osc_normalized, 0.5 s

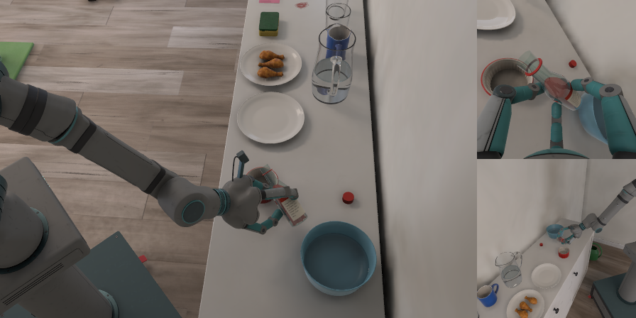R 573 -324 880, 77 -18 -62, -15 -98 9, 50, tips 0 -33 177, 37 21 179, -25 15 177. Camera 190 -746 1868, 32 48 -81, 78 -62 -7

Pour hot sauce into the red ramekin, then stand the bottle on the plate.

[0.092, -0.041, -0.023, -0.345, 0.076, 0.293, 0.63, 0.000, 0.000, 0.000, 0.000, 0.000, 0.000, 0.000, 0.000, 0.000]
